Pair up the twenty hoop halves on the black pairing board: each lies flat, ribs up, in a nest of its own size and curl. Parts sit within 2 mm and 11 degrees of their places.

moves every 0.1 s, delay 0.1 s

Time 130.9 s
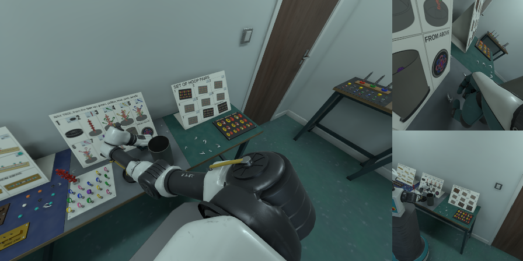C547 R430659363500600500583500556006t517532606i518562608m506544574r490540566l479539560e468605295 E452547

R498512505
R499509503
R500506500
R500504499
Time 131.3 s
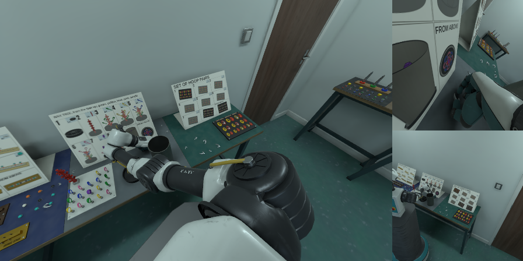C547 R430665366501600500583500556006t517532606i518562608m506544574r490540566l479539560e467602298 E452547

R500503498
R500500499
hold
hold
Rt500505500i500495500
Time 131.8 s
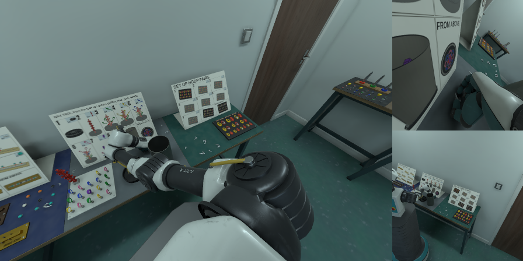C547 R429666366500600500583500556006t517532606i518562608m506544574r490540566l479539560e466601299 E452547

hold
hold
Ri500495500
hold
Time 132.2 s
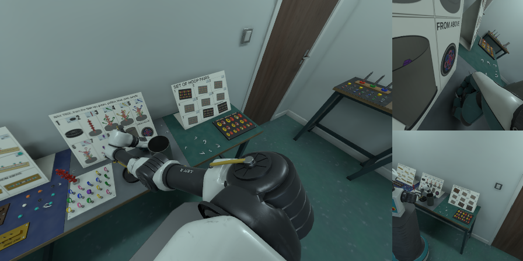C547 R430666366500600500583500556000t517536606i518558608m506543574r490540566l479539560e466601299 E452547

Rt500496500i500495500
Ri500495500
Rt500500499i500498499l500500499
Rt501504498i501498498m500500497r500500497l500500497
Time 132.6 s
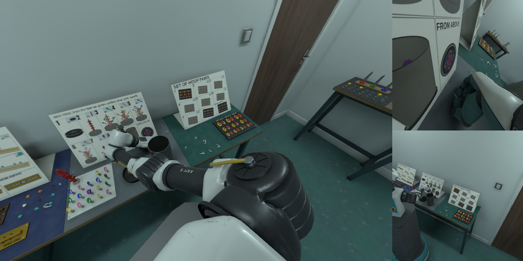C547 R430666366500600500583500556000t517534606i519554608m507543574r490540566l479539560e466601299 E452547

Rl501500497
Rm500500497
Rm500500497r500500497l501501498
Rt500502500m500500497l500500498
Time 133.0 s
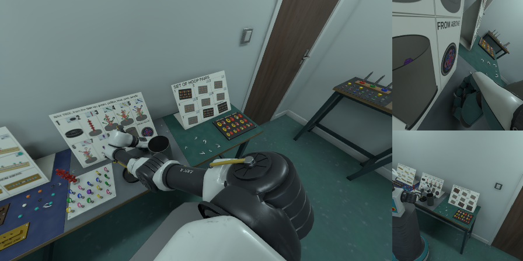C547 R430666366500600500583500556000t518536605i519554607m507544571r491540563l479539557e467601299 E452547

Rm500500497r500500497l500500498
Rm500500497r499501498l500500498
hold
hold
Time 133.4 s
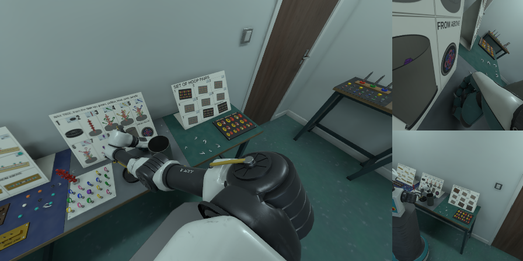C547 R429666366500600500583500556000t518536605i519554607m507544567r490540560l479540554e467601299 E452547

Ri500497499m500501498r500501499l500501499
R500497498
R500497498500498500500
R501497499500495500500r500501499
R501498499500490500500i500498499m500500501r500501500
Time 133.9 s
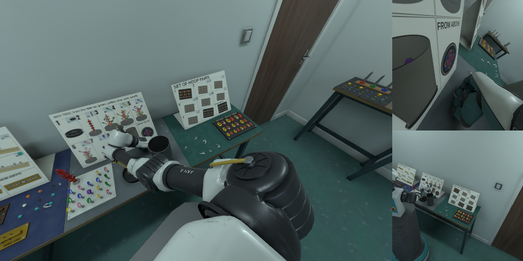C547 R429666366500600500583500556000t518536606i519554608m507545565r490541559l478541553e467602298 E452547

R501498499501487500500m500499502r500500501l500500501
R500498499501485500500
R500498499500486500500m500500502
R500498499500489500500
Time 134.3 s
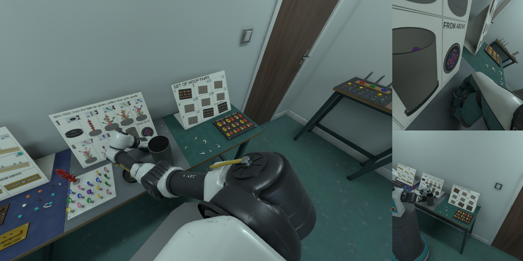C547 R430666366500600500572500569000t518536606i519554608m507544566r490542559l478541554e470608294 E452547

R501499500500492500500
hold
R500498499
hold
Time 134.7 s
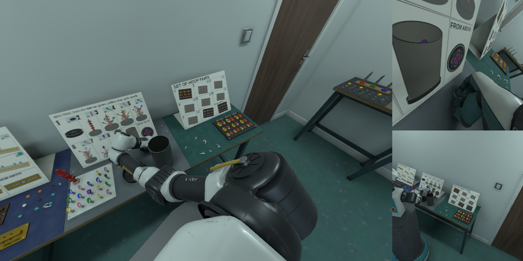C547 R430666366500600500563500578000t518536606i519554608m507544568r490542560l478541554e473611292 E452547

hold
hold
Rt500501500i500499500
Rt500499500i500499500
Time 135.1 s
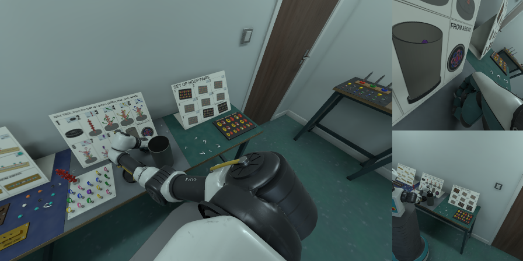C547 R430666366500600500563500577000t518536606i519554608m507544568r490542560l478541554e473611292 E452547

Rt500498500i500502500
Rt500495501i499505500
Ri499508500m500500501r500500501l500500501
Rt500498500m500500502r500500502l500500502
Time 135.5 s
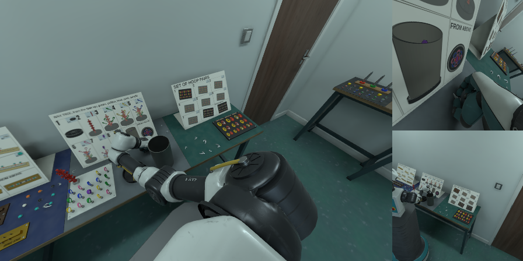C547 R430666366500600500563500577001t518534606i519556608m507544568r490542560l478541554e473611292 E452547

Rr500500503
Rm500500502r500500503
Rm500500502l500500502
Rr500500502
Rm500500502r500500502
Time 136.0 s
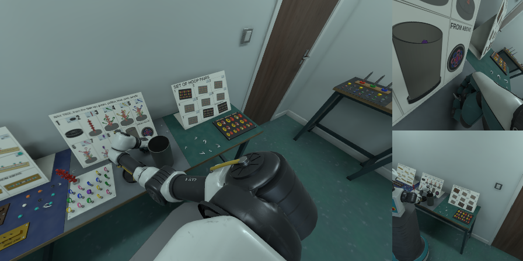C547 R430666366500600500563500577006t517532606i518562608m507544571r490541563l478541557e473611292 E452547

Rm499500502
Rr500499501l501499501
Ri500499500m500500502r500499501l501498502
R500496499t500502500i500497499m500499500r500499499l501499500
R500493499t500500501i500499499m500500502r500499501l500499501
R500489499i500499500m500500501r500500501
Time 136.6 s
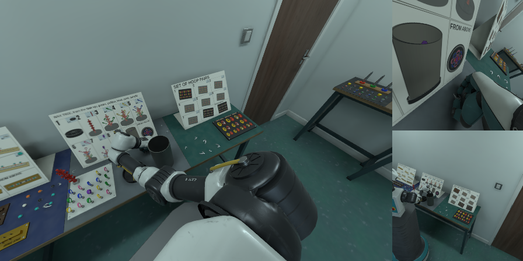C547 R430666366500600500563500577005t518533606i518562608m506544573r490540565l479539559e473611292 E452547

R501486498l500500501
R500485499500502500500
R499486499500505500500t500500499
R498487499501506500500
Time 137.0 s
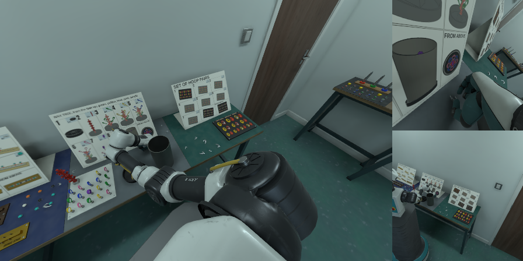C547 R430661366500600500565500576005t517533607i518561608m506544574r490540566l478539560e472611292 E452547

R498489499501506500500
R499493499500504500500
R500498499500503500500
hold
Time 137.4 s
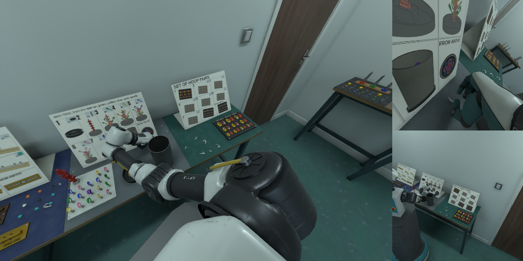C547 R429658366500600500570500571004t517533606i518561608m506544574r490540566l478539560e471608293 E452547

hold
hold
R500498499
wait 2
R500505499
R500511499500501500500
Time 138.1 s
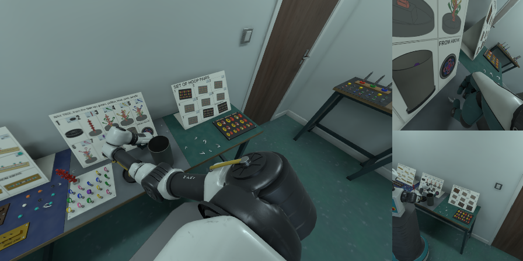C547 R429658366500600500571500571004t517533606i518561608m506544574r490540566l478539560e470608293 E452547

R500514498
R500512499500501500500
R501510498
R500506499
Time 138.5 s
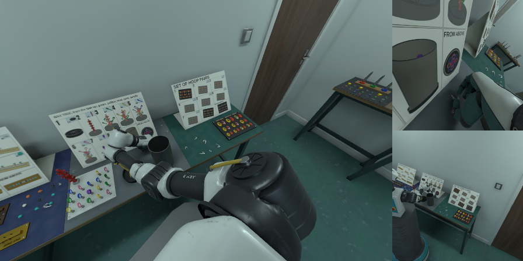C547 R429663366500600500571500570004t517533606i518561608m506544574r490540566l478539560e470607294 E452547

R500504498
R500502499
hold
hold
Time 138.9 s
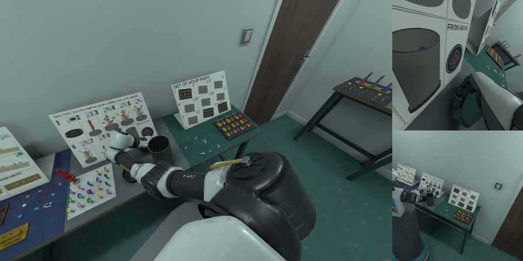C547 R429666366500600500572500570004t517533606i518561608m506544574r490540566l478539560e470607295 E452547

hold
Rt500505500i500495500
hold
Ri501495500
Ri501495500
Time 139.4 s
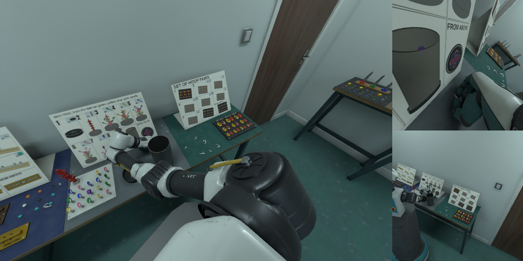C547 R429666366500600500572500570000t517536606i518558608m506544574r490540566l478539560e470607295 E452547

Ri501495500
Rt500501500i500495500
Rt500499499i500499499
Rt500502498i500498498m500500498r500500497l501500498
